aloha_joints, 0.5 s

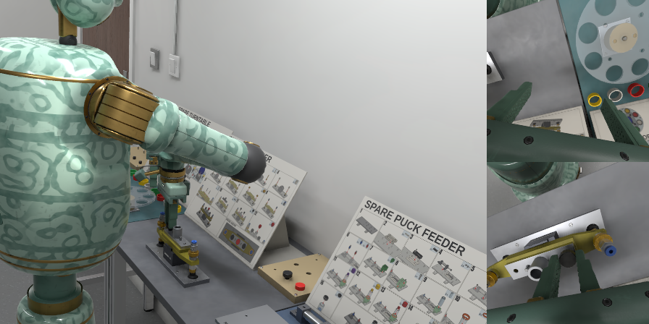R joints 70 12 -97 103 96 -102 143, 334 11 107, 0 0 -100, 30 95 0, 23. L joints 96 46 -118 105 105 -76 42, 436 242 147, 0 0 -100, 63 78 0, 100. Torso joints 407. Base. Camera -520 -1181 741, 65 70 -30, 75 -66 7
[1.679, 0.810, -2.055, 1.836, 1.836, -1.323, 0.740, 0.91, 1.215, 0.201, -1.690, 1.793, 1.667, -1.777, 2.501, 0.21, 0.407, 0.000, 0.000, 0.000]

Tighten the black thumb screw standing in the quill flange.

[1.679, 0.810, -2.055, 1.836, 1.836, -1.323, 0.739, 0.91, 1.217, 0.204, -1.693, 1.796, 1.667, -1.775, 2.546, 0.35, 0.407, 0.000, 0.000, 0.000]
